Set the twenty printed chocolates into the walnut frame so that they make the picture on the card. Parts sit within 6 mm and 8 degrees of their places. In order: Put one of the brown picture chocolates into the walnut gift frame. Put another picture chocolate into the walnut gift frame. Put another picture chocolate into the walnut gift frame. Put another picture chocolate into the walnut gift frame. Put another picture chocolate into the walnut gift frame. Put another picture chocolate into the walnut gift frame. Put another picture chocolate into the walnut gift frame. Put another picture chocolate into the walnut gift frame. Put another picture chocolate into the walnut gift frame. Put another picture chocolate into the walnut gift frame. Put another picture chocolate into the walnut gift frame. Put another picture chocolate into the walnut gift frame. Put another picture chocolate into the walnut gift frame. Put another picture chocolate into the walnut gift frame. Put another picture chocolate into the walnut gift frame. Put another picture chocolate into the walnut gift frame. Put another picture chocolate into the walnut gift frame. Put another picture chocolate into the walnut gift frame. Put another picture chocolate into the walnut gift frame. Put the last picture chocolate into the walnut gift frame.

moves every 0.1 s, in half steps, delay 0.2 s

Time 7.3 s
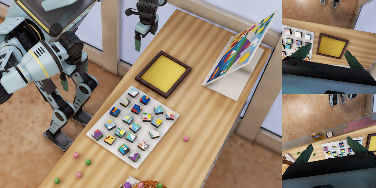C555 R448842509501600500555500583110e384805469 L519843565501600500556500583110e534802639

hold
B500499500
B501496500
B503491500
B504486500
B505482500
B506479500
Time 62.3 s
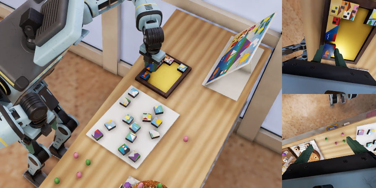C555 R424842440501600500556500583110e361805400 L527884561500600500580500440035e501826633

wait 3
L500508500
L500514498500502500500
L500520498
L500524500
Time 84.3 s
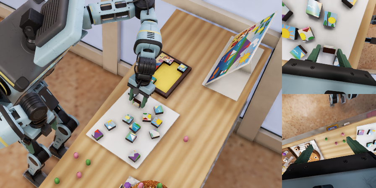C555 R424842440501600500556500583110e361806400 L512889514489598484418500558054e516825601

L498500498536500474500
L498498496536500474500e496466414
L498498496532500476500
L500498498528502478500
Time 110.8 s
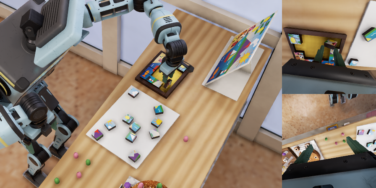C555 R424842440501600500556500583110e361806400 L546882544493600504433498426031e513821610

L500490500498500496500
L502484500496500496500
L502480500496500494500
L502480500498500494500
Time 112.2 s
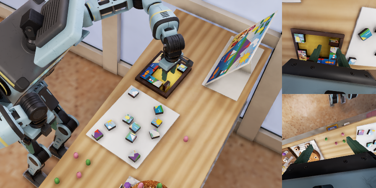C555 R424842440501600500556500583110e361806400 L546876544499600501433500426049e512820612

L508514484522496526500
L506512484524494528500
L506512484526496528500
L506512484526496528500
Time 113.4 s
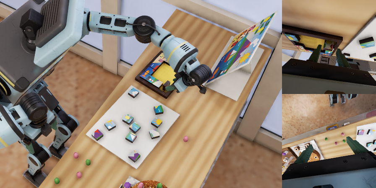C555 R424842440501600500556500583110e361806400 L549882536455582535439500421049e517827567

hold
L494510506
L488522512500502500500
L486526514
L486524514
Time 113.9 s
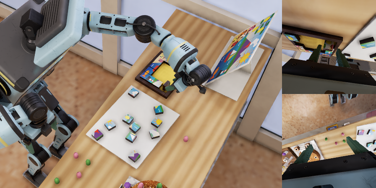C555 R424842440501600500556500583110e361806400 L549883537455582535438500421049e517827568

L490518508
L496510504500500500480
L498504502
hold
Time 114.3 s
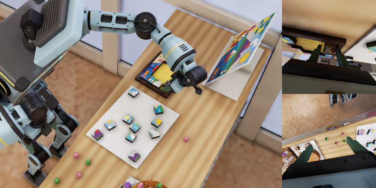C555 R424842440501600500556500583110e361806400 L546888539455582536438500422049e518828574

hold
L500498500
L500488502498500498500
L500478502494500494500
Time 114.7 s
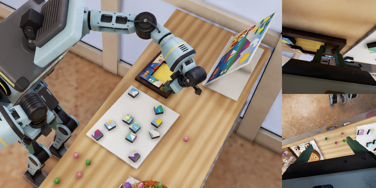C555 R424842440501600500556500583110e361806400 L546888539455582536438500422035e518828574

L500472504494500492500
L498474504494502492500
L500484508488502488500
L502496512482504482500
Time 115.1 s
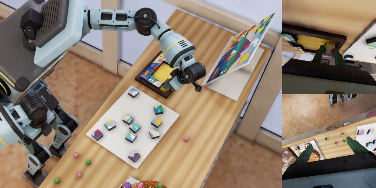C555 R424842440501600500556500583110e361806400 L546884540459585534438500422035e518825578

L504500514476506476500
L504500516472508472500
L504500518470508470500
L504500516468510468500
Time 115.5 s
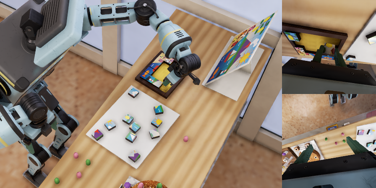C555 R424842440501600500556500583110e361806400 L546883542472593524435500424035e517821591

L504498516468510468500
L504496516470508470500e470506584
L502496514474506474500e470508572
L502498512478506478500e472512560
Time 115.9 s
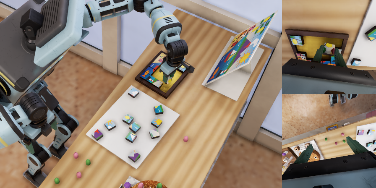C555 R424842440501600500556499583110e361806400 L547882546496600503429499429035e512822612

L504504512478506480500
L504508512474506480500
L504512514470506478500
L504512516466508474500
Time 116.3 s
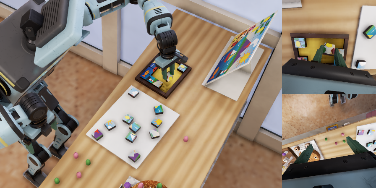C555 R424842440501600500556499583110e361806400 L548882549514598484426500433035e506824626

L504512518462508472500
L504512520460508470500
L504510520460508470500
L502508518462508472500
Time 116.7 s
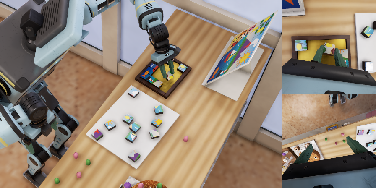C555 R424842440501600500556499583110e361806400 L548885552531586460422499437035e494832641

L502506516468508476500
L502508514474506480500
L500514508484504488500
L500520502
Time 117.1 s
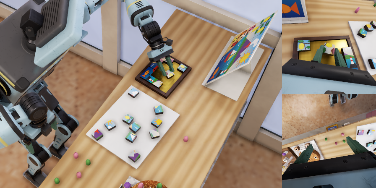C555 R424842440501600500556500583110e361806400 L549887556544565437418499442035e481837652

L500516500
L500508500
hold
L500500500500500500513
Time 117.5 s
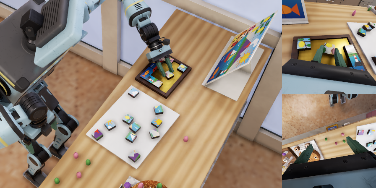C555 R424842440501600500556500583110e361806400 L549890557546557432417500444035e479838653

hold
hold
hold
hold
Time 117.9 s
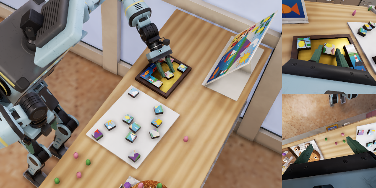C555 R424842440501600500556500583110e361806400 L549890557546557432417500444048e479838653

L496490506
L492478514
L488474518
L488476516500498500500
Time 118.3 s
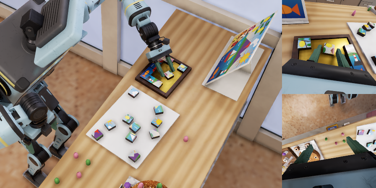C555 R424842440501600500556500583110e361806400 L548889558546557432417500444048e478838654

L494486508504490506500
L502492498510480514500
L506496496512470518500
L504498496514466520500
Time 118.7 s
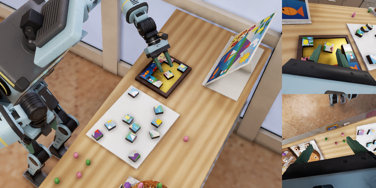C555 R424842440501600500556500583110e361806400 L546885560547560436420499440048e474838656

L504496496516462522500
L504494496516460522500
L504496496516460524500
L502496496518460524500
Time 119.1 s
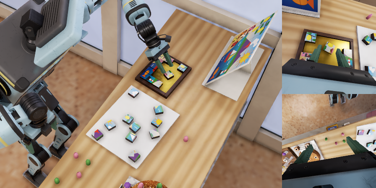C555 R424842440501600500556500583110e361806400 L547884560551574456439495421048e481836652

L500496496518462524500
Re500500500 L500494496516464522500e550472450
L498496496514468518500
L500496496510472516495
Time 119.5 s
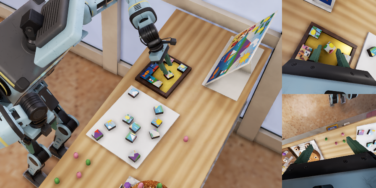C555 R424842440501600500556500583110e361806400 L548883559546587480466496406048e493833643

L500502498506474516500
L502504498500474514500
L502506498498470516500
L502506500496466518500
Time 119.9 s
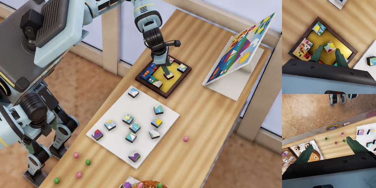C555 R424842440501600500556500583110e361806400 L548882558538593494487499401043e500828634

L502506498496464520500
L502506498496462522500
L502506496496460522500
L502506496496460522500e514490472
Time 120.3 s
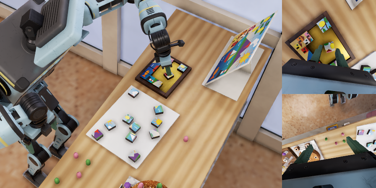C555 R424842440501600500556500583110e361806400 L548884558525597499514496401043e504827629

L502506496496462520500
L502504494496464520500
L502506496498468518500
L502502496498474514500
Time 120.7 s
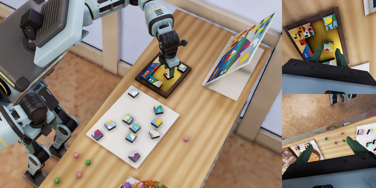C555 R424842440501600500556500583110e361806400 L549885557509600501543497410043e507825624

L500502498498486508500
L500500500
hold
hold
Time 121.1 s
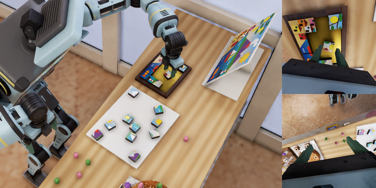C555 R424842440501600500556500583110e361806400 L549886556500600500556500417043e508826621

hold
L500508502
L498518504
L498522504
L500520502
L500514500
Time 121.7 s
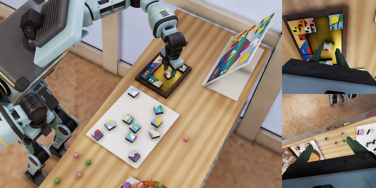C555 R424842440501600500556500583110e361806400 L549887557500600500556500417043e508826622

L500506500500500500488
hold
hold
hold
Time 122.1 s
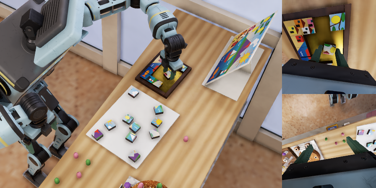C555 R424842440501600500556500583110e361806400 L549890557500600500556500417041e508827622

hold
L500496500
L500490500
L500478500500502500500
L502466502500506500500
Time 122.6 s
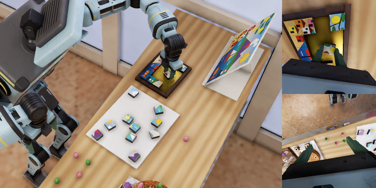C555 R424842440501600500556500583110e361806400 L549890557500600500556500417035e508827622

L508462512500522500500
L514464524500542500500
L520474536500562500500e490492514
L522488542500576500500e490498518
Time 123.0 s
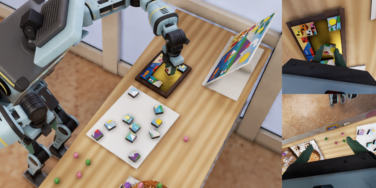C555 R424842440501600500556500583110e361806400 L550883559500600500545500411035e508826623

L524498542500580500500e490504518
L524506540500580500500e492506514
L518512532500576500500e494508512
L512516524500568500500e494508510
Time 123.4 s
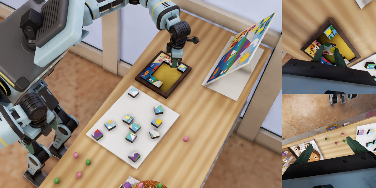C555 R424842440501600500556500583110e361806400 L555880568500600500491500400035e506826626

L508514516500554500500e496504506
L506512510500538500500e498502504
L504508504500522500500
L502504500500510500500
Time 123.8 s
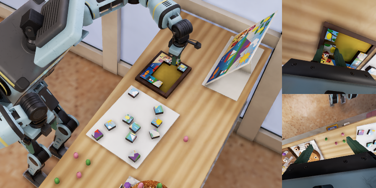C555 R424842440501600500556500583110e361806400 L557884572500600500448500415035e505827628

L500500500
hold
hold
hold
hold
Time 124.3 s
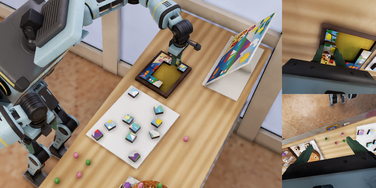C555 R424842440501600500556500583110e361806400 L557884573500600501442500419035e505827628

L498508500
L498514502
L498520502
L500524500
L502520502
L504514504
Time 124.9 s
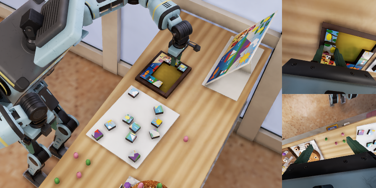C555 R424842440501600500556500583110e361806400 L557887573500600501442500419035e504828628

L502508504
L500504500498500500510
L500502500500500500508
hold
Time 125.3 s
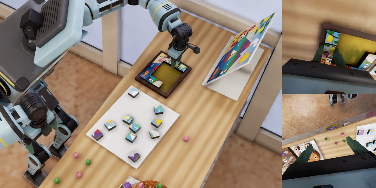C555 R424842440501600500556500583110e361806400 L558890573500600500442500419035e505829628

hold
L500498500
L500488500
L500476496
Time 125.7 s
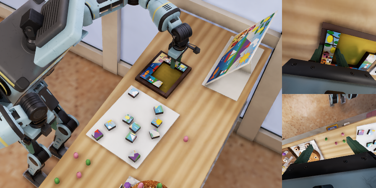C555 R424842440501600500556500583110e361806400 L558891574500600500442500419043e505829628

L492464474500502500500
L482458446500506500500
L474466412500520500500
L468482390500536500500e530480436
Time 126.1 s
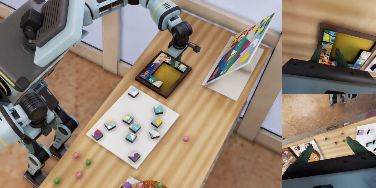C555 R424842440501600500556500583110e361806400 L556885570500600500441500419043e505828628

L464496380500554500500e532480426
L461500380498566500500e530486422
L461502380498570500500e528490412
L461500378498570500500
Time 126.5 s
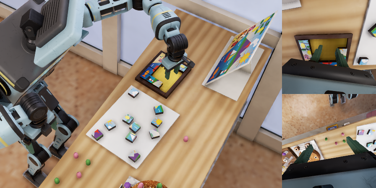C555 R424842440501600500556500583110e361806400 L550881546500600501418500442043e511824615

L461500378500570500500
L464500380500572500500
L466502386498570500500
L468504396498568500500e500500404
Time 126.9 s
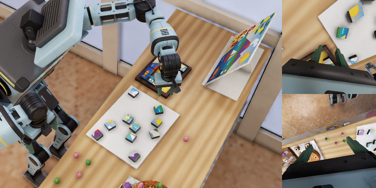C555 R424842440501600500556500583110e361806400 L542881519500600501400500492043e517822595

L472512412500564500500e494500418
L478516428498558500500
L484520450498546500500
L490520470500532500500
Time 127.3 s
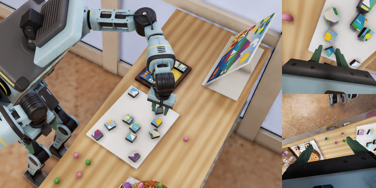C555 R424842440501600500556500583110e361806400 L536883498500600501409500541043e517823574

L496512486500518500500
L498506494498508500500
hold
L500500500500500500500
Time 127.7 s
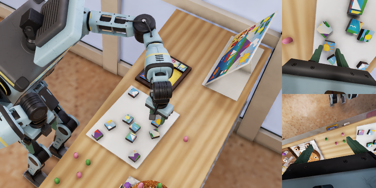C555 R424842440501600500556500583110e361806400 L534886492500600500420500560043e516825566

hold
hold
hold
L502508502
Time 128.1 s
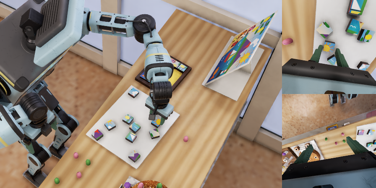C555 R424842440501600500556500583110e361806400 L534886491500600500420500560043e516825566

L500514502
L500520500
L500518500
L500514500
L500506500500500500487
